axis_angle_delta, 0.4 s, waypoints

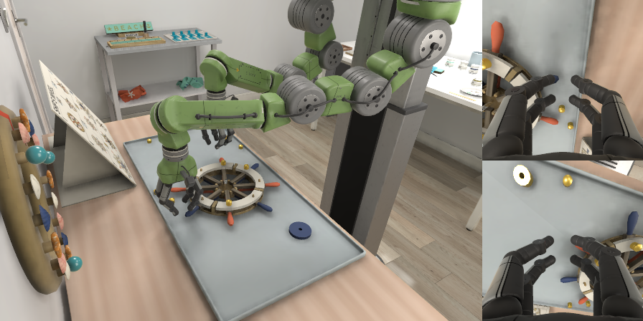R 441 -174 72, 0 1 -100, -29 96 1, 25, tips 18 -21 147, 18 21 147, -18 20 147, -18 -20 147. L 662 57 55, 0 0 -100, 100 -1 0, 24, tips 19 20 146, 18 -20 147, -18 -19 147, -18 19 146. Base. Camera 881 723 630, -43 -72 -54, -87 50 3

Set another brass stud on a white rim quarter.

right position: -4.0 -14.2 -0.2; rotation: -0.03 -0.01 -1.00 12.4; gripper: 2.5; thumb: 0.0 0.0 0.0; index: 0.0 0.0 0.0; middle: 0.0 0.0 0.0; ring: 0.0 0.0 0.0
left position: 0.0 -4.3 -0.1; gripper: 2.4; index: 0.0 0.0 0.0; middle: 0.0 0.1 0.0; ring: 0.0 0.0 0.0
base: 0.0 0.0 0.0
